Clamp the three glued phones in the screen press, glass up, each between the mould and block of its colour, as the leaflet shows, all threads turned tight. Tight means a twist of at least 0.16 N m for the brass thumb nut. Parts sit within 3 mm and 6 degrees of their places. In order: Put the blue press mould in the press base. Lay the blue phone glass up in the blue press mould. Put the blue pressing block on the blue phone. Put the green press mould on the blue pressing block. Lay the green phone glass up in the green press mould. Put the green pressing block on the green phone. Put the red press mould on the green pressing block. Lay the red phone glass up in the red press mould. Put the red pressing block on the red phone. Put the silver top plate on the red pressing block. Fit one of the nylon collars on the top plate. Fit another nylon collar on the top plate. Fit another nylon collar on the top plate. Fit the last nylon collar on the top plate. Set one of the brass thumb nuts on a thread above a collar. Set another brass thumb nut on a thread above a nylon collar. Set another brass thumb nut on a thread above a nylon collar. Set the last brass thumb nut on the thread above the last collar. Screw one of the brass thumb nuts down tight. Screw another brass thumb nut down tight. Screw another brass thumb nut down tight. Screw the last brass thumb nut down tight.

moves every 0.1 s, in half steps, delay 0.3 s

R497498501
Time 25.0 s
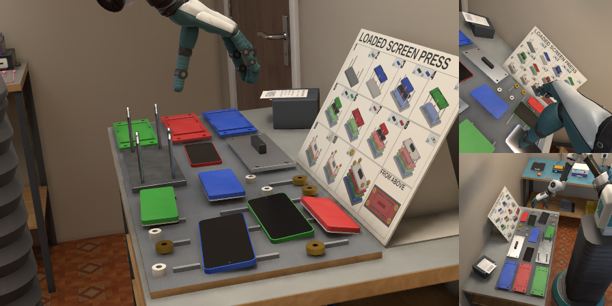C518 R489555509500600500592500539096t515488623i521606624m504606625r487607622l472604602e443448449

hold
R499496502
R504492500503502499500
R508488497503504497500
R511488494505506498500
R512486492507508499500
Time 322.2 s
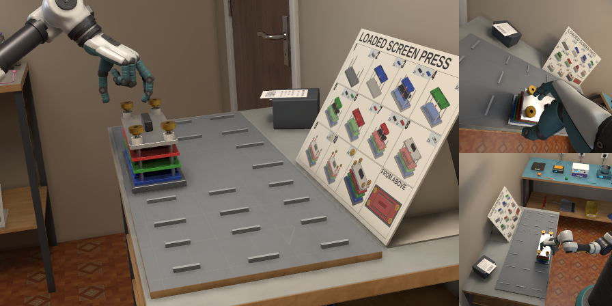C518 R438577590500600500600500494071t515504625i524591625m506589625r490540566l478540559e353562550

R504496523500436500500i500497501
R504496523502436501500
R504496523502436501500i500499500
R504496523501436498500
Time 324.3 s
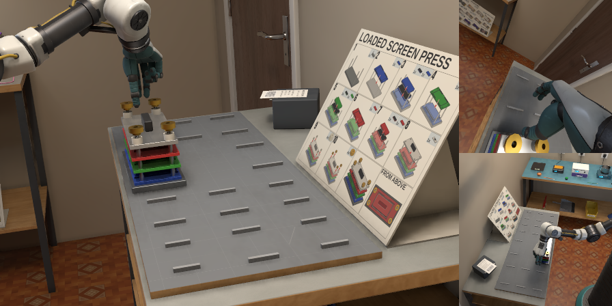C518 R442583606500600500503500600070t515504625i524589625m506589625r490540566l479539559e377549543

R486494488500498500500
R478494474
R484496470
R495498470500500500500
R496500466t504491499
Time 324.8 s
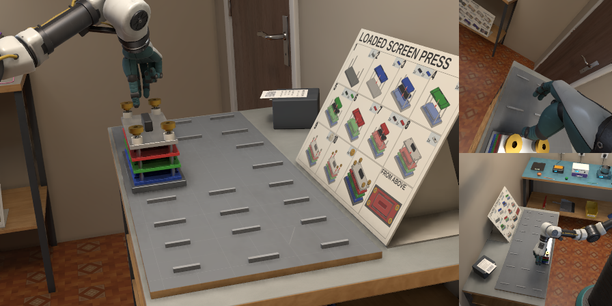C518 R442583606500600500502500600070t515504625i524589625m506589625r490540566l479539559e377550543

R490502461t504485499
R481502467t508482499
R474500479t512484499
R472496500t511492500
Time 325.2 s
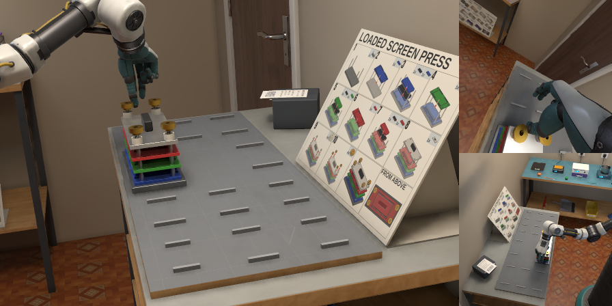C518 R441582601500600500501500600058t510517624i524589625m506589625r490540566l479539559e377554538

R478496513t502501501
R484498524t497506501
R491500527
R498498527t497506500
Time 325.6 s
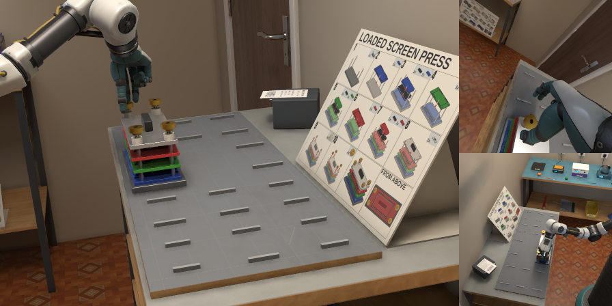C518 R437583596500600500502500600077t519497623i524589625m506589625r490540566l479539559e374557533

R504496527t496508501
R513496522t493509501
R519496516t491509500
R525498503t489507500
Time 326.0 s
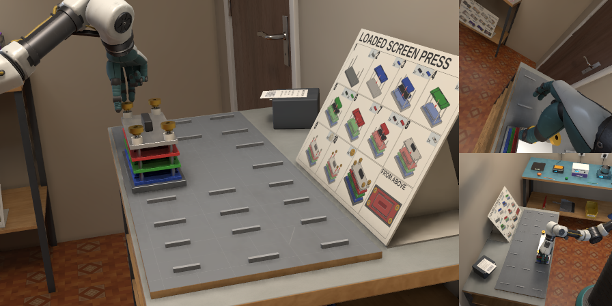C518 R435583601499600500502500600077t520498624i524589625m506589625r490540566l479539559e373557537

R523498490t490502499
R516498476t492499499
R507496471t495495499
R499496465t498492500
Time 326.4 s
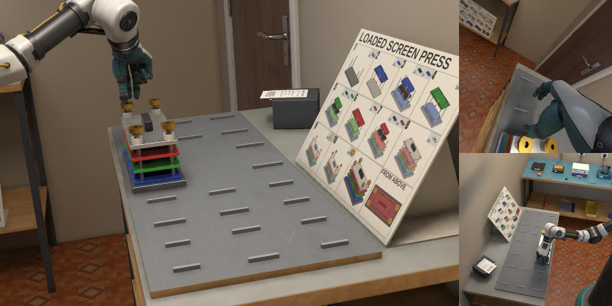C518 R438583605500600500502500600065t517510625i524589625m506589625r490540566l479539559e375553541

R490498466t502489500
R483500474t505487500
R477498482t509488500
R474496496t510493501
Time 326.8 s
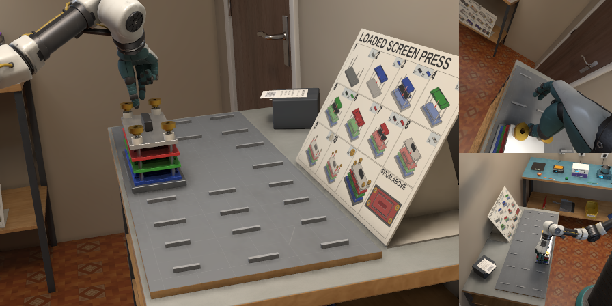C518 R441583600500600500502500600060t507514624i524589625m506589625r490540566l479539559e376554537

R477496510t508498501
R483498521t502503501
R491498527t500505500
R499496530t499507500
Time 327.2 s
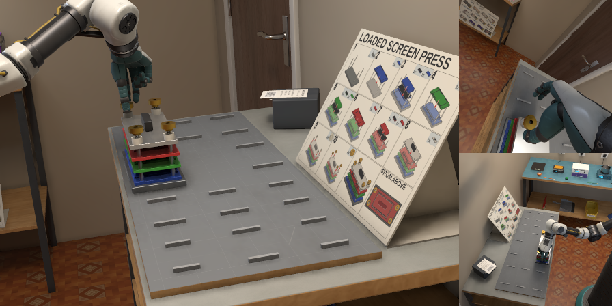C518 R437583596500600500502500600075t513500624i524589625m506589625r490540566l479539559e374557533

R503496529t498510501
R512496524t494511500
R520496515t491510500
R523498501t490506500
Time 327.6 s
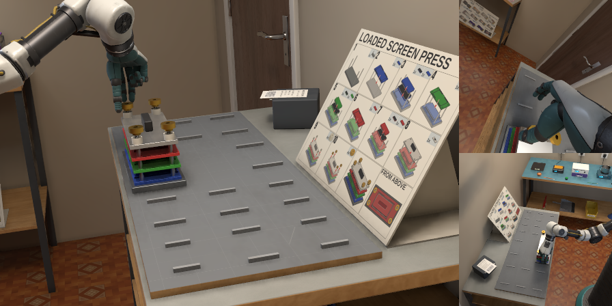C518 R435583601499600500502500600077t520497624i524589625m506589625r490540566l479539559e373557537

R522498487t492501500
R515498478t494498500
R507496471t495495500
R501498466t497491500
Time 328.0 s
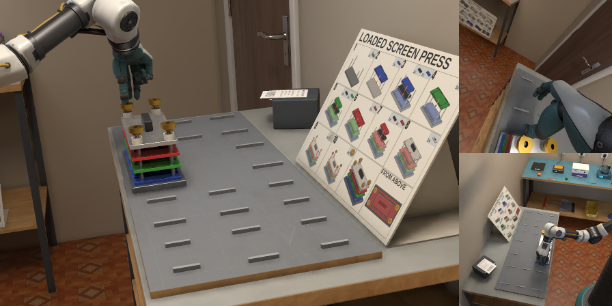C518 R438583605500600500502500600064t516511624i524589625m506589625r490540566l479539559e375553541

R493500465t501487500
R481500471t505486500
R475498481t509488499
R473498498t510493500
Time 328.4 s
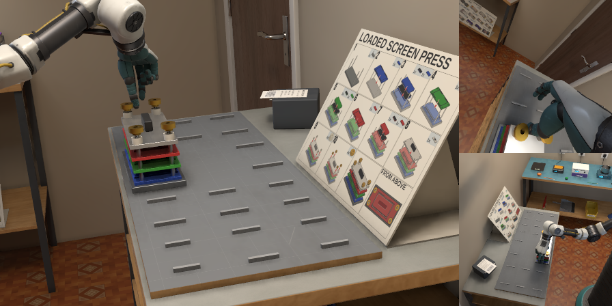C518 R441583601500600500502500600060t507515624i524589625m506589625r490540566l479539559e376554537

R477498510t508497500
R484498519t503502500
R491496527t500505500
R500496528t498506501
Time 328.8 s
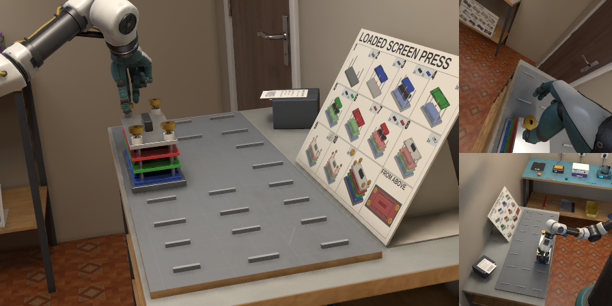C518 R437583596500600500502500600075t514500624i524589625m506589625r490540566l479539559e374557533

R504496527t496507501
R513496522t493508501
R519496516t491509500
R525496502t489506500
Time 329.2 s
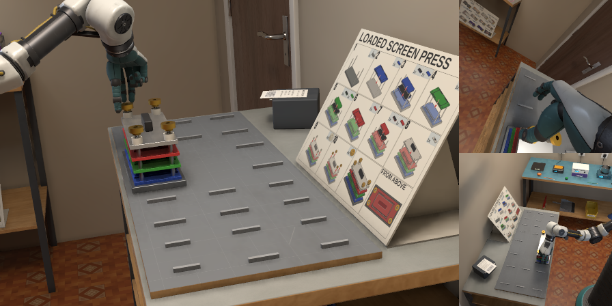C518 R435584601499600500502500600076t521498624i524589625m506589625r490540566l479539559e373557537

R524498488t490502499
R516498476
R507496471t495495499
R499496465t498491500
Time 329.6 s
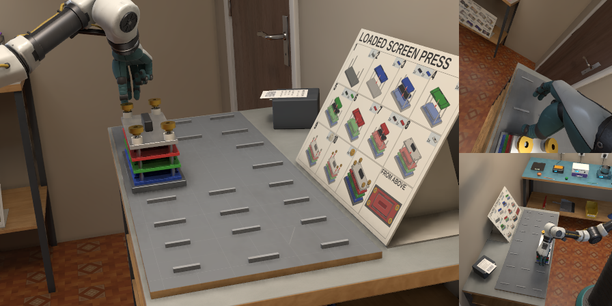C518 R438583605500600500502500600065t517510625i524589625m506589625r490540566l479539559e375553541

R490498466t502488500
R481500473t505487500
R477500482t509490500
R475498497t510494500
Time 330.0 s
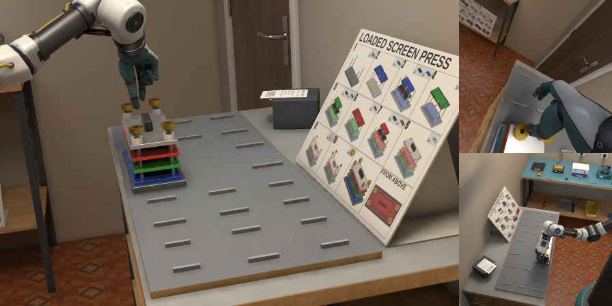C518 R441583600500600500502500600061t507514624i524589625m506589625r490540566l479539559e376554537

R477496510t507499500
R483498521t502503501
R491498527t500505501
R499496530t499506501
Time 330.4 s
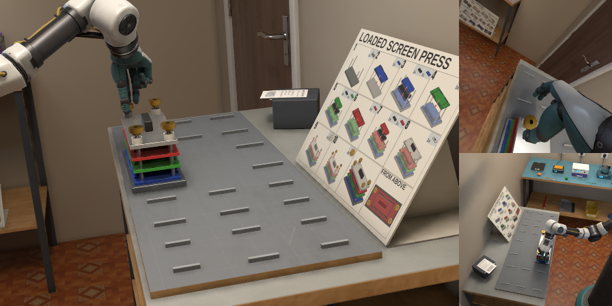C518 R437584596500600500502500600074t514500624i524589625m506589625r490540566l479539559e374557533

R503496529t498509501
R513496522t495511501
R520496515t492511500
R525498502t490507500
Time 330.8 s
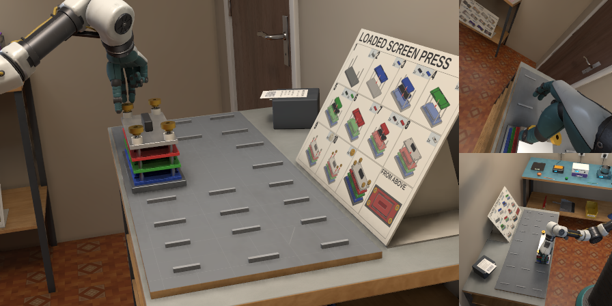C518 R435584601499600500502500600078t520497624i524589625m506589625r490540566l479539559e373557537

R526498489t491503499
R520498478t492499499
R512496470t495495500
R501496466t497492500
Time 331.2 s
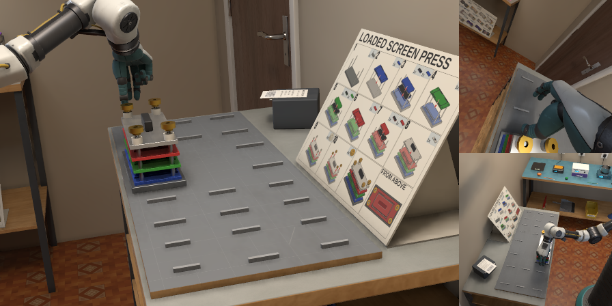C518 R438584605500600500502500600064t518510625i524589625m506589625r490540566l479539559e375553541

R489498468t501489500
R478498474t504489500
R475498481t506491500
R480498492t508494500
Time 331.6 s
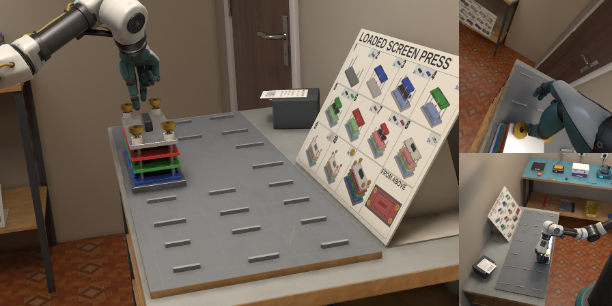C518 R441584600500600500502500600062t508512624i524589625m506589625r490540566l479539559e377553537

Rt507498500
Rt503502500
Rt500504500
R498496499
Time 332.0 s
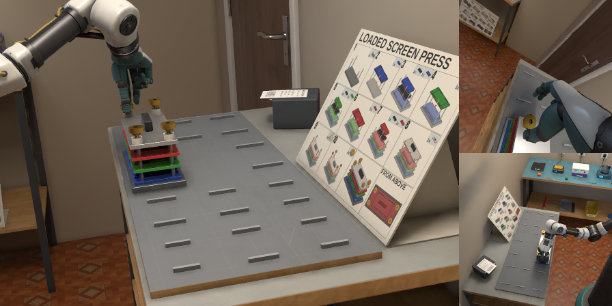C518 R438584596500600500502500600074t513501624i524589625m506589625r490540566l479539559e375557533

Rt499504501
R496496494t499503501i500487500m500488500
R497494486
R497494475t500501500i500488500m500488500
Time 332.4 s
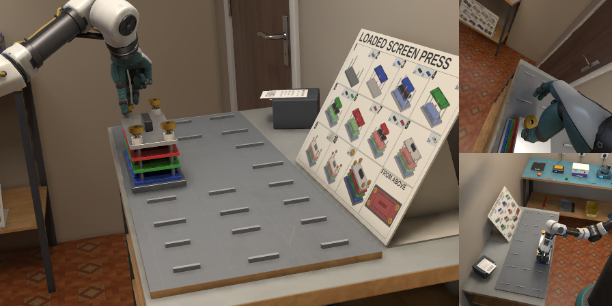C518 R438584596500600500502500600073t516502624i524589625m506589625r490540566l479539559e375557533

R498492467500498500500t500504500i500499500m500499500
R497494471500488500500t501519499i499494499m500494498r500501498l500501498
R498494484500472500500t500509500i500496500m500495500r499500500l501500500
R497496497500458500500t500511499l500500501
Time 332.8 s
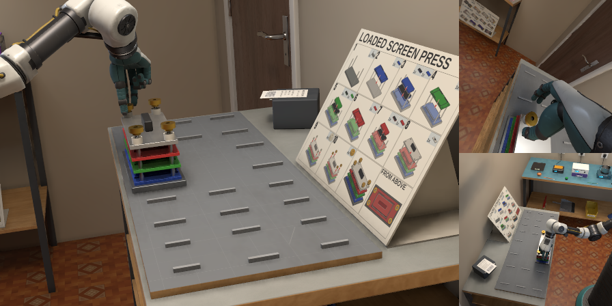C518 R438583593500600500502500600058t515504625i524576625m506577625r490540566l479539559e375558530

R497496501500450500500t500511498i500494499m500495499r500500499l500500501
R497496501500456500500t502527494i498486497m499487496r500500497l500500498
R498494499500468500500t500502500i500499500m500499500r501500500l501500500
R496494499500482500500t499493502i501506501m500505502r500500502
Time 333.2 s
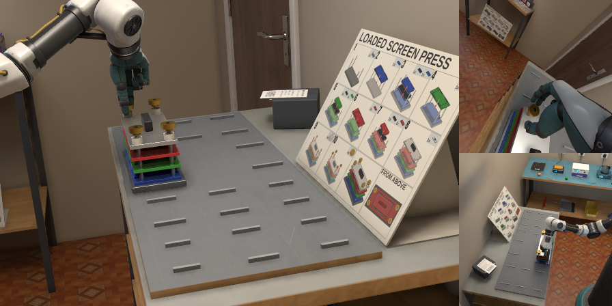C518 R438583589500600500484500599040t515517624i524572625m506572625r490540566l479539559e378556528

Rt498491502i501508501m501507502r500500502
Rt499496501i500504501m500503501
R497498501
Rt500501500i500499500
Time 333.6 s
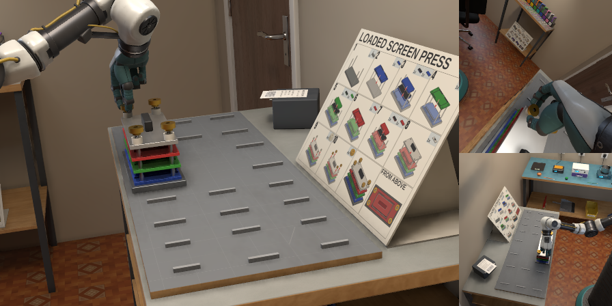C518 R438583589500600500460500592028t516526624i523568625m506569625r490540565l479539559e382550532

hold
hold
hold
Rt500505500i500495500m500494500
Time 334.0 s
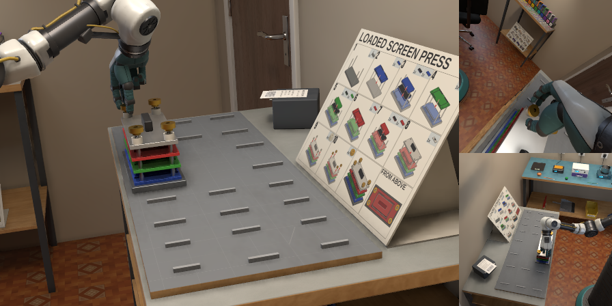C518 R438583589500600500460500591035t515522625i524571625m506572626r490540566l479539559e382550532

hold
Rt500505500i500495500m500494500
Rt500503499i500499499m500498499
Rt501507498i499497499m500496498r500500498l500500499
Rt501512497i499495499m500494498r500500497l500500497
Rt501513497i499494499m500493498r500500497
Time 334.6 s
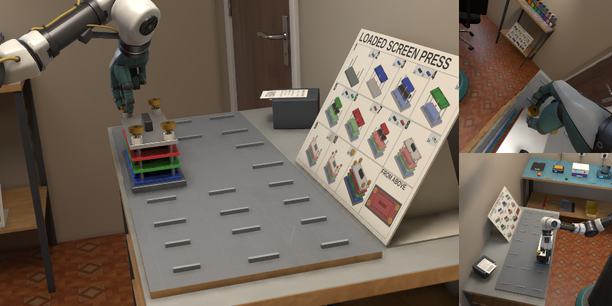C518 R438583589500600500460500591024t515527625i524566625m506566626r490540566l479539559e382550532

Rr500500497l501500497
Rt500508498i500497499m500495498r500500497
Rr500500497l501501498
R498496499500522500500r500500497l500500498
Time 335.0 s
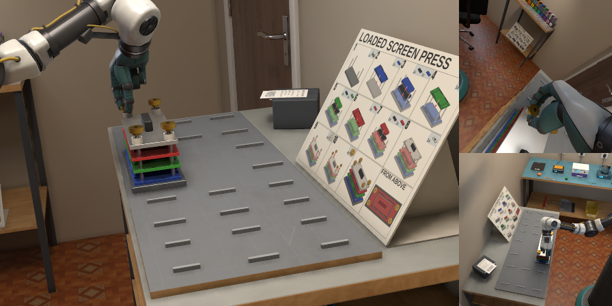C518 R438583589499600500460500591020t515529624i523564625m506565625r490540563l479539557e382550532

R498496499500564500500t500507498l500500498
R496496499500594500500m500496499r500501497l500500498
R496496500501606498500t500508498m500495498l500501498
R496498500501606498500
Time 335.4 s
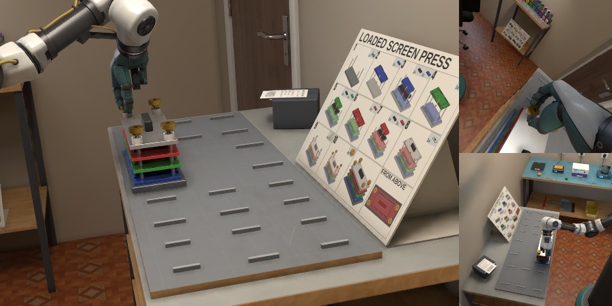C518 R438583589499600500471500596020t515529624i524564625m506565625r490540559l479539554e382551531

R497498501500606500500t501510497i499496499m499493497r499501499l500501499
R497498501499606502500t501511497i499495499m499492497l500501499
R497496501498606499500t502512497r500502499
R497496501498606499500i499495499
